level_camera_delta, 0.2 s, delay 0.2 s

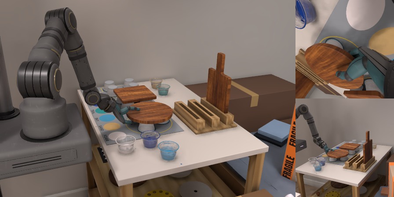R -41 563 1182, 94 0 35, -1 100 2, 28, tips 13 18 104, 21 59 105, 7 60 105. Base. Camera 616, 0 38 92, 100 0 0

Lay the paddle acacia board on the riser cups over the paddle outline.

R454499483500500500499t500501500i500501500m499500500 B500500500
